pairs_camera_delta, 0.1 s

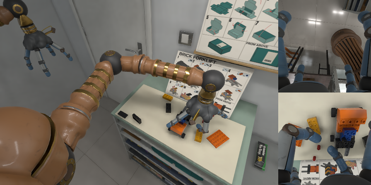R 290 153 714, 8 69 72, -12 -71 70, 28, tips 0 -24 163, 142 0 161, 0 24 163, -146 0 158. L -510 -173 810, 9 70 71, 95 -26 14, 195, tips 0 110 179, 110 0 179, 0 -110 179, -110 0 179. Base. Camera 748, -9 -69 -71

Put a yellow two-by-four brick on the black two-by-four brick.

R: position x=+18 y=+26 z=-5 rotation rx=-0.9 ry=-7.0 rz=-7.1 grip=+1 thumb thumb_x=+0 thumb_y=+0 thumb_z=+0 index index_x=+5 index_y=+0 index_z=-4 middle middle_x=+0 middle_y=+0 middle_z=+0 ring ring_x=+1 ring_y=+0 ring_z=+0 | L: position x=-1 y=+0 z=+0 | base forward=+0 left=+0 turn_left=+0.0
